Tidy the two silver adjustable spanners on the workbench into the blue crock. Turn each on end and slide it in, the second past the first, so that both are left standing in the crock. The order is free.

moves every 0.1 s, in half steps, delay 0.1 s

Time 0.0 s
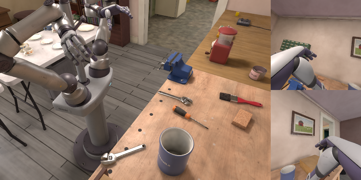C542 R455592394566559453492444418106t516488636i528615637m505616638r482616634 L477596495541538417418555484106t517512636i528385637m505384638r482384634

hold
Rm500498500
Rm500480500r501490502
Rm500458495r504459498
Rm500436476r506431479
Rm500440461r505431459
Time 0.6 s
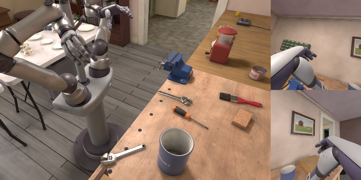C542 R455592394566559453492444418090t516488636i528615637m506574633r486576632 L477596495541538417418555484106t517512636i528385637m506384638r482384634

Rr503457464
Rr501482473
Rr500494486
Ri500499500r500497492
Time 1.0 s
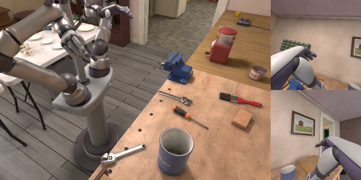C542 R455592394566559453492444418072t517488636i528615637m506536599r489532592 L477596495541538417418555484106t517512636i528385637m506384638r482384634

R502504498500502502500t500506501i499494501m500500499
R505508495499504508500t500511501i499488501
R508516489498506514500t500512501i499486501
R511526486497508520500t500504501i500497501r500500499
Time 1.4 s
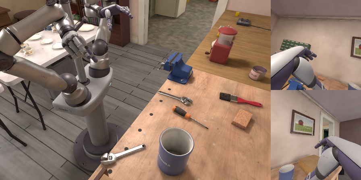C542 R456594392561562451493443418056t517498637i527603639m506536598r489531589 L477596495541538417418555484106t517512636i528385637m505384638r482384634

R515532482496512524500t500515501i499487501m500499497r500499496
R518538477495514530500t500504500i500498500m500500501r500500499
R519544473495516532500t500500499i500501499m500500501r500500501
R519546471496516534500t500497499i501503499
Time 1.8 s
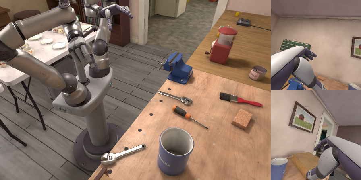C542 R459603387541571443497439421046t517504637i527598639m506536598r489531587 L477596495542538417418555484106t517512636i528385637m506384638r482384634

R521546471496514534500t500506500i500495500m500500499r500499500
R522548469498514532500t501521500i499480500m500498495r500499495
R522552467500514535500t500499500i500502500m500501500r500500501
R520552467500514535500i501506499m500501501r500501502
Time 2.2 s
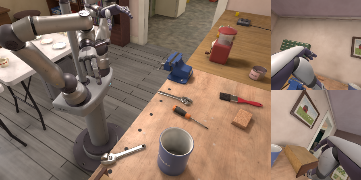C542 R462614380515578440505438421030t517515638i526588639m505535596r489530585 L477596495542538417418555484106t517512636i528385637m505384638r482384634

R520552465502514535500m500501503r500501503
R521556463504514533500
R521560463506514534500
R519560461509514532500
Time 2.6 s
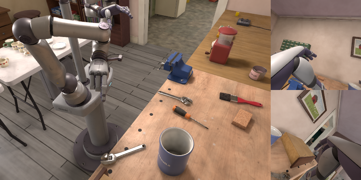C542 R465627372487581442512443419048t517503637i527599638m506536599r489531588 L477596495542538417418555484106t517512636i528385637m505384638r482384634

R519562461511514532500
R517566458511514532500
R517570458513512531500
R516574456517512529500
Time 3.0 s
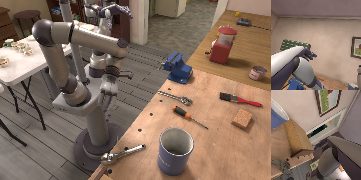C542 R468641363462579452516455412048t517503637i527599638m505536599r489531588 L477596495542538417418555484106t517512636i528385637m506384638r482384634

R516576454520514528500
R514578454520514528500
R514582454520514526500
R512582455520512524500
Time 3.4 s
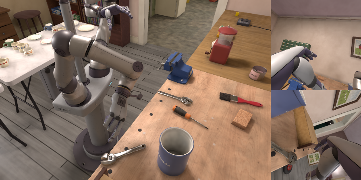C542 R470658353441575470513472405048t517503637i527599638m506536599r489531588 L477596495542537417418555484106t517512636i528385637m505384638r482384634

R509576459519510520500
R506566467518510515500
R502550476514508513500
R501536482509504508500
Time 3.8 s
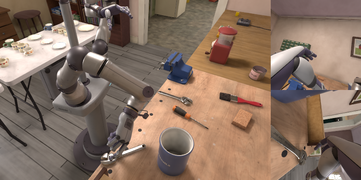C542 R470674346429569485508488401048t517503637i527599638m505536599r489531588 L477596495542538417418555484106t517512636i528385637m506384638r482384634

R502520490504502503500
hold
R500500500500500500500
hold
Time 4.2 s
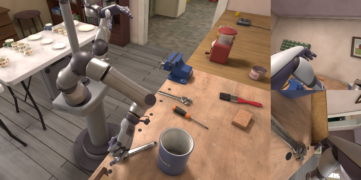C542 R471675345429569487508489401048t517503637i527599638m506536599r489531588 L477596495541538417418555484106t517512636i528385637m505384638r482384634

hold
R504492503
R511482506500500502500
R527470511
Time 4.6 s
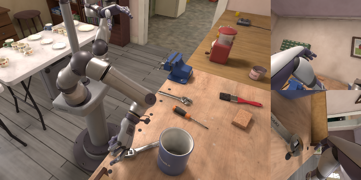C542 R472673346428568487508489401048t517503637i527599638m505536599r489531588 L477596495541538417418555484106t517512636i528385637m506384638r482384634

R544464514
R549482512500500498500
R545518508501502496500
R536536504501502494500
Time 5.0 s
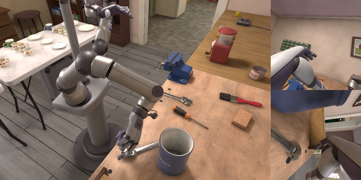C542 R481671348429569487507489401048t517503637i527599638m506536599r489531588 L477596495542538417418555484106t517512636i528385637m505384638r482384634

R524534502
R512520500
R504508501500500498500
hold
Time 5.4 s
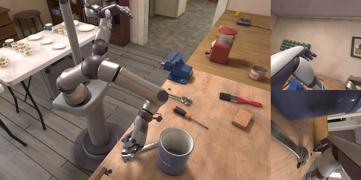C542 R485676348431571488506489401048t517503637i527599638m506536599r489531588 L477596495541538417418555484106t517512636i528385637m506384638r482384634

hold
R506502501t500502500i500496500
R512504502t500504500i500495500
R517510505i500495500
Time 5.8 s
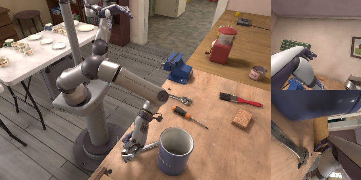C542 R486676349431571488506489401045t517505637i527596638m506536599r489531588 L477596495542538417418555484106t517512636i528385637m505384638r482384634

R517514505t500503500i500496500
R515524505500502498500t500503500i500497500
R512530502t500503500
R508528501t500500499i500498500
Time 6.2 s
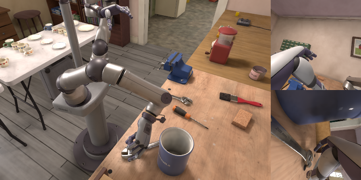C542 R490681349431572489505489401039t517508637i526592638m505536599r489531588 L477596495542538417418555484106t517512636i528385637m506384638r482384634

R504524501t500505500i499493500m500499498r500499498
R500516500t500499500i500499500m500500499r500499500
R500512500t502502500i500502500m500501500r500500501
R498510500m500501501r500501501
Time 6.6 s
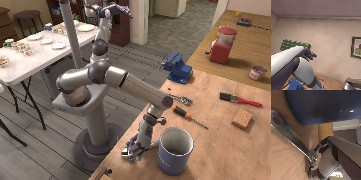C542 R490684350431572489505489401036t513510636i526588638m506537598r489530588 L477596495541538417418555484106t517512636i528385637m506384638r482384634

Rt505501500m500500501
Ri500505500
Rt506501501
Rt505504501i500499500
R498506498t504506500i500495500
R498502498t504505500
R498500500
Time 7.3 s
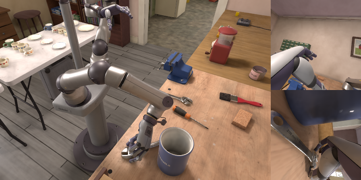C542 R490684350431572489505489401033t514513636i526588638m506536599r489531588 L477596495541538417418555484106t517512636i528385637m506384638r482384634

R498500500t503504500i500495500
Ri500501500
R500500500t502504500i500501500
R500500500t502504500
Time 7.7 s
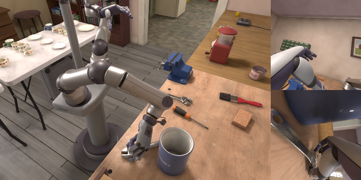C542 R490683350431572489505490401028t515517636i526587638m505536599r489531588 L477596495541538417418555484106t517512636i528385637m505384638r482384634

Rt502504500
Rt501504500
Rt501504500
hold
Rt501503500
Rt501499500
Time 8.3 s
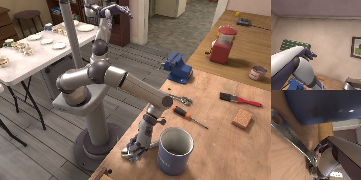C542 R490683350431572489505489401025t515520636i526587638m505536599r489531588 L477596495541538417418555484106t517512636i528385637m506384638r482384634

Rt501504500i499494500m500500499r500499499
Rt502510499i499488499m500498495r500498495
Rt502515498i499484498
Ri499486497m500498495r500499495
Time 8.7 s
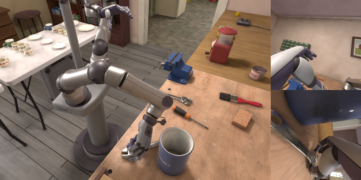C542 R490683350431572489505489401022t515521637i525584638m506535594r489529584 L477596495541538417418555484106t517512636i528385637m506384638r482384634

Rt502517497i499484497m500498495r500499495
Rm500498495r500499495
Rm500498495r500499495
Rm500499495r500499495
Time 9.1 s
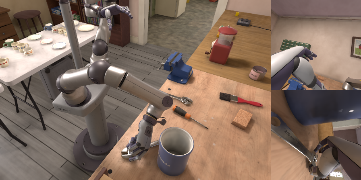C542 R490684350431572489505489401020t515521637i525583638m506533589r489528579 L477596495541538417418555484106t517512636i528385637m505384638r482384634

Rm500499495r500499495
Rm500499495r500499495
R500498500m500499495r500500495
R500486500501500496500
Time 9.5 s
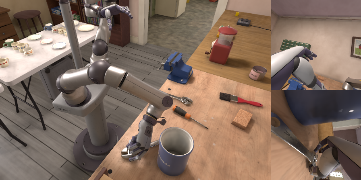C542 R490683350431572489505489401020t515521637i525583638m506531582r489527572 L477596495541538417418555484106t517512636i528385637m506384638r482384634

R500470500499500492500t503517497m500500496
R500450502500498488500
R501434506500496486500
R508416512498494486500
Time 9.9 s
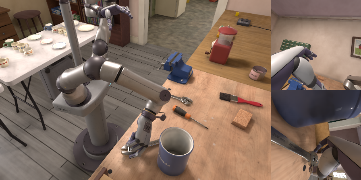C542 R491672350439578487506489401020t516522637i525584638m505531579r489528571 L477596495541538417418555484106t517512636i528385637m506384638r482384634

R517406517496492485500
R527400521494488487500
R533400520493484491500
R532404514490482496500
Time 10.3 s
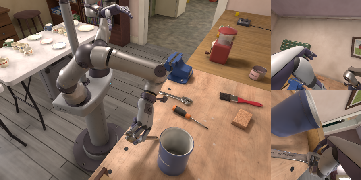C542 R496653354447582479514484402019t516522637i525583638m506531579r489528571 L477596495541538417418555484106t517512636i528385637m506384638r482384634

R529400507490480498500
R526398501490476500500
R521400496487474502500
R518400489487474502500
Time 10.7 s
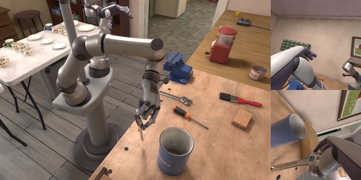C542 R503628353452579461533475409019t515522637i525583638m506531579r489528571 L477596495541538417418555484106t517512636i528385637m506384638r482384634

R515402484487472504500
R514400480485470504500
R516406478485468504500
R519414473484468501500
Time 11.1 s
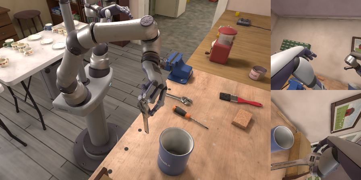C542 R506609348459573445551468420019t515522637i525583638m506531579r489528571 L477596495541538417418555484106t517512636i528385637m505384638r482384634

R526426470484466499500
R541446464484466497500
R549468462485468495500
R553490465487472496500
